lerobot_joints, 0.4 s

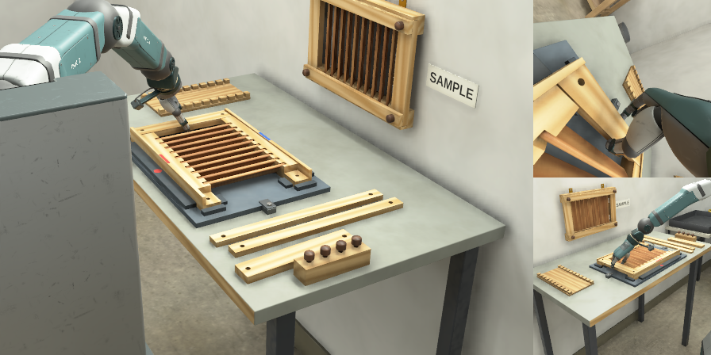R joints 41 77 47 12 -41, 646 -527 33, -9 -44 -89, 99 -17 -2, 26, tips 15 18 124, 15 74 125, 6 45 64. Torso joints 748. Base. Camera -928 158 763, 77 -45 -46, -50 -87 1
{"j1.pos": 41.2, "j2.pos": 77.5, "j3.pos": 46.9, "j4.pos": 12.1, "j5.pos": -40.7, "grip.pos": 27, "thumb_x.pos": 14.8, "thumb_y.pos": 18.3, "thumb_z.pos": 124.0, "index_x.pos": 15.2, "index_y.pos": 74.1, "index_z.pos": 125.4, "middle_x.pos": 6.3, "middle_y.pos": 44.6, "middle_z.pos": 63.6, "t1.pos": 748.4, "forward.pos": 0.0, "left.pos": 0.0, "turn_left.pos": 0.0}

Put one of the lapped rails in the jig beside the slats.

{"j1.pos": 41.3, "j2.pos": 77.1, "j3.pos": 47.8, "j4.pos": 11.4, "j5.pos": -41.1, "grip.pos": 12, "thumb_x.pos": 14.9, "thumb_y.pos": 20.8, "thumb_z.pos": 123.9, "index_x.pos": 15.3, "index_y.pos": 71.1, "index_z.pos": 124.9, "middle_x.pos": 6.3, "middle_y.pos": 44.7, "middle_z.pos": 63.6, "t1.pos": 748.5, "forward.pos": -0.1, "left.pos": 0.0, "turn_left.pos": 0.0}
